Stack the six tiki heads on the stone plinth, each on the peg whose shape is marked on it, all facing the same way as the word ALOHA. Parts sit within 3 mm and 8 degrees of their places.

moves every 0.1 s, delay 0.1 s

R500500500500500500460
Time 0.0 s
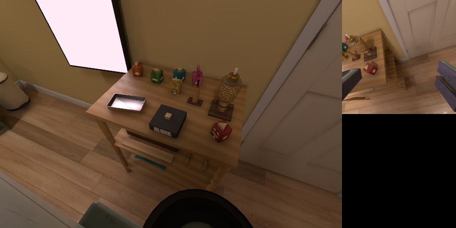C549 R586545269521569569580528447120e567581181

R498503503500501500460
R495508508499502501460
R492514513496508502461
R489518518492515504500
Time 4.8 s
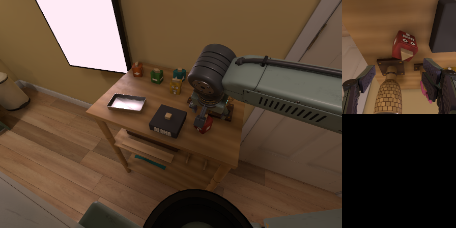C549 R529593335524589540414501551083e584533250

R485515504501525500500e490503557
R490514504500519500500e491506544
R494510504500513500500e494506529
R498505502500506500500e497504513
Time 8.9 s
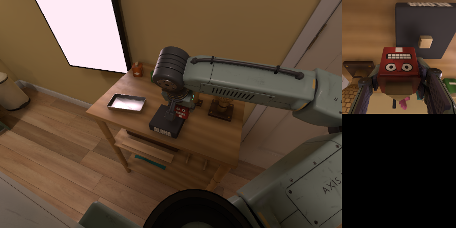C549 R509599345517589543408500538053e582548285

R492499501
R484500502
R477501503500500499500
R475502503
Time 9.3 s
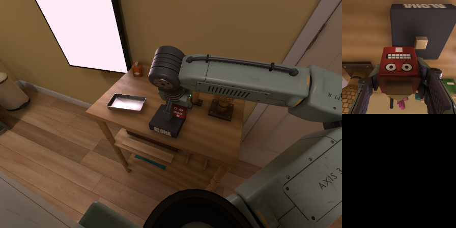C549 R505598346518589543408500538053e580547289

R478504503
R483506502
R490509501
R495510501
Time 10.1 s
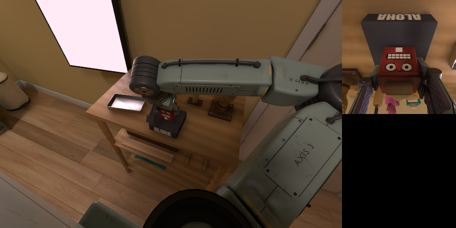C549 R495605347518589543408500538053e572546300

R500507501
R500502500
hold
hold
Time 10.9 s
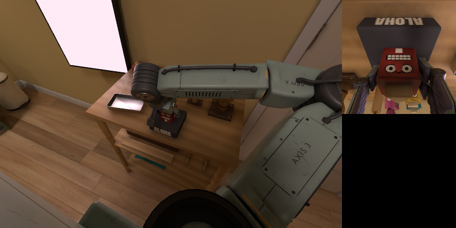C549 R495608347518588543408500538065e572547300

R500496500500500500511
R500490499
R501481504500502500500
R503472515500504500500
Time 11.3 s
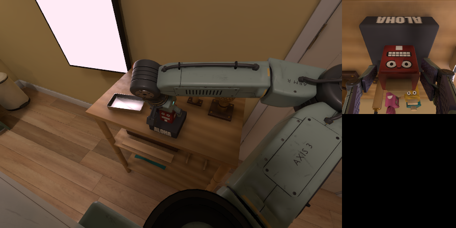C549 R495605347518589543408500539078e572546300

R505471527500505500500e493489502
R507477538500505500500e491491506
R507486545500505500500e488496512
R506494548500506500500e485500516
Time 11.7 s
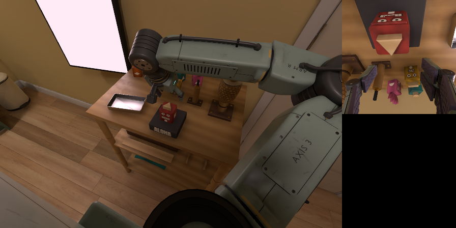C549 R497595360521589541411500545078e569543301

R504498549500506500500e483503519
R503500549501506500500e482504520
R503502549501506500500e481506521
R503504550501506500500e479507521
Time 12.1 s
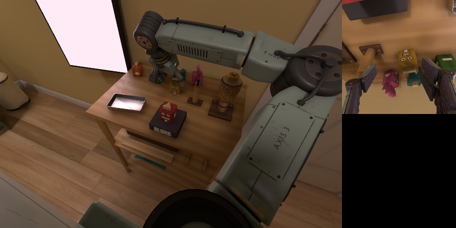C549 R499593381525589538416501553078e562543309

R504505549501505500500e478508521
R505506549502505500500e477509521
R506509547502506500500e477511520
R506511546501506500500e475511519
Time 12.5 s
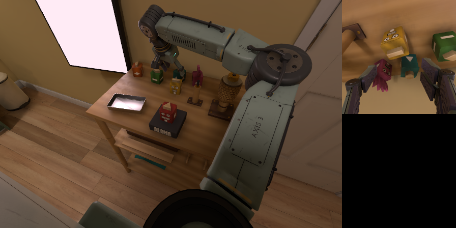C549 R501595402528589536420500561078e552546318

R505510538501504500500
R504508527
R503506514
R501503505501500500500
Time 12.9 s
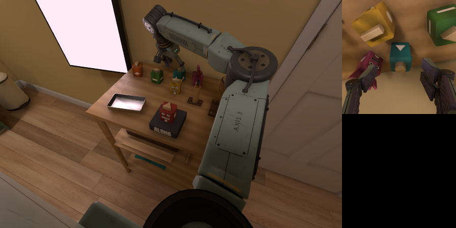C549 R503599416529589534424500565078e543551325

R500501501
hold
hold
R504513505
R509526510
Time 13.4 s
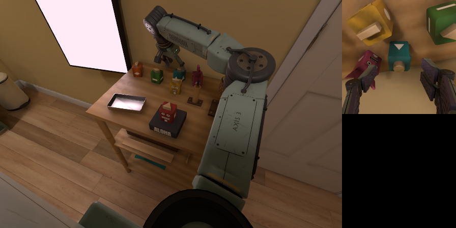C549 R503600416529589535424500565078e542552325

R512535513
R511533514500500499492e499516504
R508527511e499512502
R506520507501500500460e500508502
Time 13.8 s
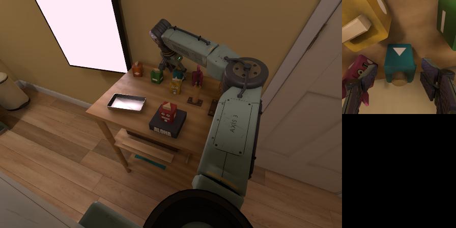C549 R507612421530589534424500565078e542559327

R503510503501500500460e502505500
R502502501500500500460
R500499500500499500460
R500500500500500500460
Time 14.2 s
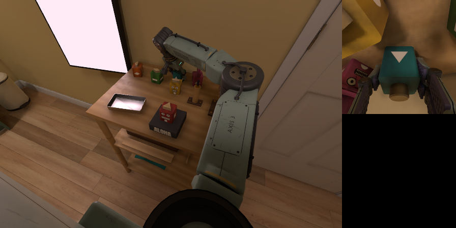C549 R509618424530589535424500565050e542562328

R500500500500500500490
R500500500500500500490
R500500500500500500490
R500499500
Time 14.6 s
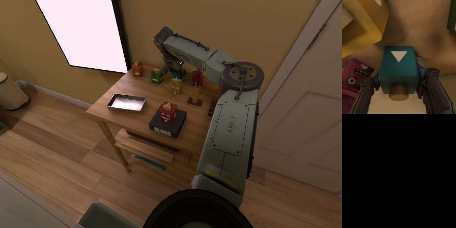C549 R509618424530589535424500565049e542562328

R500493500500498500500
R499483498500495500500
R499472494500487500500
R499464489500479500500e523481483
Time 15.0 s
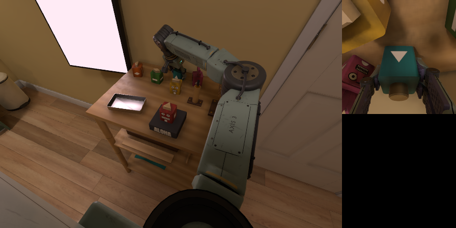C549 R509615423529589536422500562049e543560327

R498461482500473500500e530480477
R496464476500470500500e533485474
R495470471499469501500e534490472
R494473467499469500500
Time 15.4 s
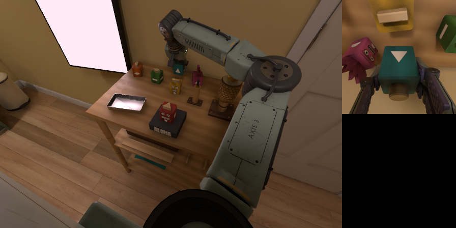C549 R508599416514588545405500530049e555553318

R493478464499469500500
R492483462499469500500
R492488460499469501500e527509475
R492491459499469501500e524512477
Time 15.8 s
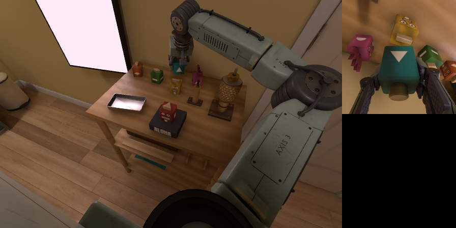C549 R505590401494589546401501484049e568553307

R491493457499468500500e522514478
R491495457499468500500e518517482
R491497457499469500500e515518485
R491498458499470500500e512520489
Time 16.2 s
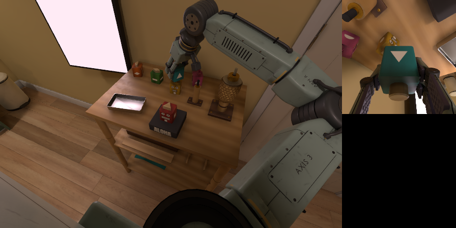C549 R502586383474589538419501442049e578558297

R490497459499470501500e509519492
R491497461499472501500e506515494
R494497470499478500500
R496497481499486500500
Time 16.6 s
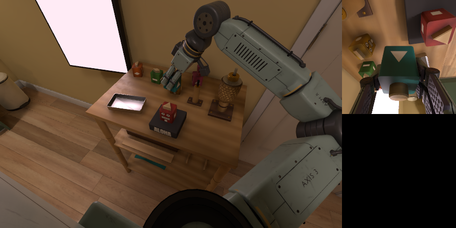C549 R498585365460589524450501413049e582565293

R497498490499493500500
hold
hold
hold
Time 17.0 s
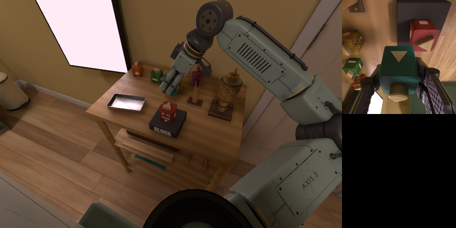C549 R497584360458589518462500408049e583567293

R499500493
R497500484
R496501477
R496502475e507500487
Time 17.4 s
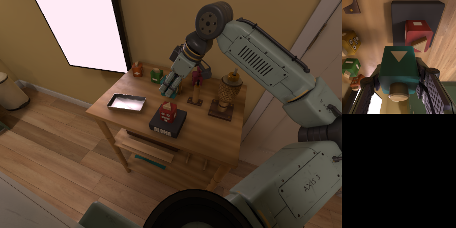C549 R496584356458589518461501408049e584567291

R496504478e507502488
R498505483e505503491
R499508490e504506494
R499509495e503506496
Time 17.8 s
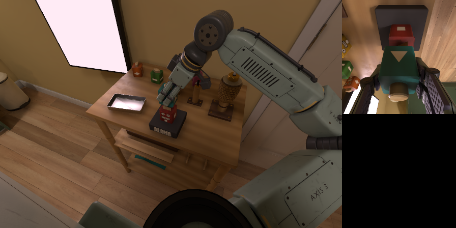C549 R495586347458589518461501408049e586568286

R499510499e502506498
R500511500e502507498
R500511500e502507498
R500511500e502508498
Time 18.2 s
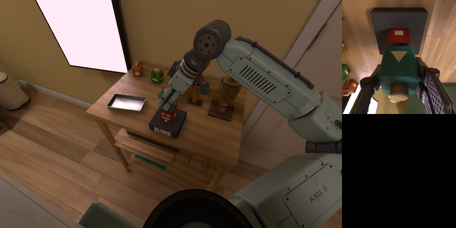C549 R495591347458589518461500408049e587571285

R500507500e502505498
Re501502499
hold
hold
